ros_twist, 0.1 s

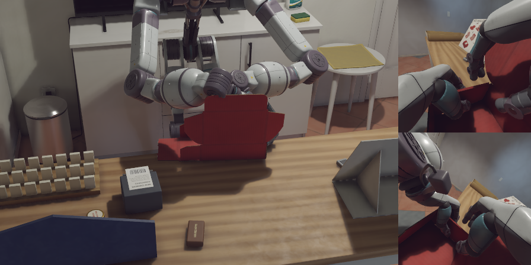R 799 83 890, 5 17 -98, -5 98 17, 52, tips 21 22 153, 30 94 155, 6 94 154. L 772 122 807, 59 -15 -80, -24 -97 0, 3, tips 23 -42 151, 29 -66 152, 7 -65 153. Base. Camera 2344 -412 1902, -83 15 -54, 18 98 0

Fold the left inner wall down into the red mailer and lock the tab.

right_twist: {linear: {x: 0.006, y: 0.002, z: -0.006}, angular: {x: 0.00, y: 0.00, z: 0.00}}
right_gripper: {position: 0.052}
right_thumb: {thumb_x: 0.000, thumb_y: 0.000, thumb_z: 0.000}
right_index: {index_x: 0.000, index_y: 0.000, index_z: 0.000}
right_middle: {middle_x: 0.000, middle_y: 0.000, middle_z: 0.000}
left_twist: {linear: {x: 0.000, y: 0.005, z: 0.000}, angular: {x: 0.01, y: 0.05, z: 0.05}}
left_gripper: {position: 0.000}
left_thumb: {thumb_x: 0.000, thumb_y: 0.000, thumb_z: 0.000}
left_index: {index_x: 0.000, index_y: 0.000, index_z: 0.000}
left_middle: {middle_x: 0.000, middle_y: 0.000, middle_z: 0.000}
cmd_vel: {linear: {x: 0.000, y: 0.000}, angular: {z: 0.00}}
